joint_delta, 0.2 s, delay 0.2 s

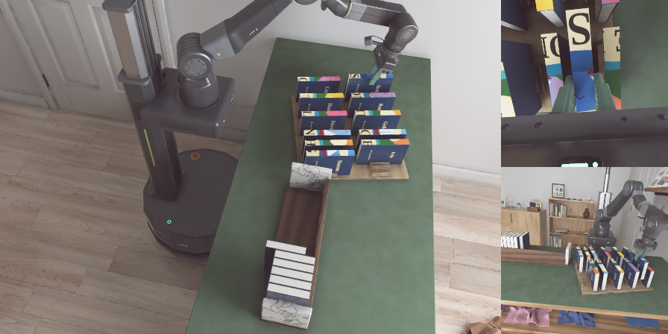R joints -21 63 44 2 89 7, 670 175 156, -27 -7 -96, -24 97 0, 24. Torso joints 504. Base. Camera 531 -1148 1281, -14 59 -80, 97 23 0

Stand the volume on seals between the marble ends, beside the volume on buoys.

R494359645499471511476 B500500500
